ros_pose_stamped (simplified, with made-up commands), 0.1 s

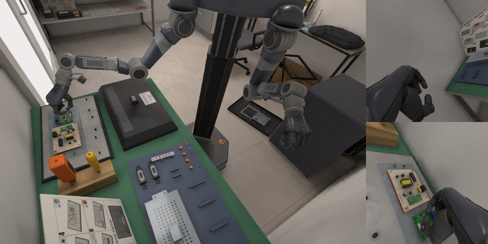R 442 -669 77, 0 0 -100, 96 -28 0, 0, tips 18 36 106, 19 54 108, 7 45 63, -10 43 56, -22 42 51. L 499 269 210, 57 0 -82, -82 -1 -57, 6, tips 17 -32 107, 18 -62 108, 6 -43 74, -10 -40 66, -21 -39 59. Base. Camera 934 -50 749, -65 -8 -75, -21 98 7
right_pose: {position: {x: 0.4416, y: -0.6692, z: 0.0774}, orientation: {x: 0.801, y: 0.598, z: 0.000, w: 0.001}}
right_gripper: {position: 0.0000}
right_thumb: {thumb_x: 0.0176, thumb_y: 0.0356, thumb_z: 0.1062}
right_index: {index_x: 0.0192, index_y: 0.0544, index_z: 0.1079}
right_middle: {middle_x: 0.0066, middle_y: 0.0448, middle_z: 0.0627}
right_ring: {ring_x: -0.0104, ring_y: 0.0431, ring_z: 0.0556}
right_little: {little_x: -0.0220, little_y: 0.0420, little_z: 0.0512}
left_pose: {position: {x: 0.4995, y: 0.2694, z: 0.2100}, orientation: {x: -0.677, y: 0.673, z: -0.211, w: 0.212}}
left_gripper: {position: 0.0057}
left_thumb: {thumb_x: 0.0171, thumb_y: -0.0320, thumb_z: 0.1067}
left_index: {index_x: 0.0179, index_y: -0.0623, index_z: 0.1078}
left_middle: {middle_x: 0.0063, middle_y: -0.0431, middle_z: 0.0740}
left_ring: {ring_x: -0.0101, ring_y: -0.0405, ring_z: 0.0659}
left_little: {little_x: -0.0213, little_y: -0.0395, little_z: 0.0592}
base: {forward: 0.0000, left: 0.0000, turn_left: 0.000}

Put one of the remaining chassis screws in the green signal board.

right_pose: {position: {x: 0.4426, y: -0.6683, z: 0.0652}, orientation: {x: 0.801, y: 0.598, z: 0.001, w: 0.001}}
right_thumb: {thumb_x: 0.0183, thumb_y: 0.0404, thumb_z: 0.1039}
right_index: {index_x: 0.0201, index_y: 0.0501, index_z: 0.1053}
right_middle: {middle_x: 0.0066, middle_y: 0.0444, middle_z: 0.0633}
right_ring: {ring_x: -0.0102, ring_y: 0.0427, ring_z: 0.0557}
right_little: {little_x: -0.0213, little_y: 0.0413, little_z: 0.0517}
left_pose: {position: {x: 0.4995, y: 0.2694, z: 0.2100}, orientation: {x: -0.677, y: 0.672, z: -0.211, w: 0.212}}
left_gripper: {position: 0.0062}
left_index: {index_x: 0.0172, index_y: -0.0624, index_z: 0.1077}
left_middle: {middle_x: 0.0063, middle_y: -0.0433, middle_z: 0.0736}
left_ring: {ring_x: -0.0100, ring_y: -0.0405, ring_z: 0.0653}
left_little: {little_x: -0.0210, little_y: -0.0394, little_z: 0.0592}
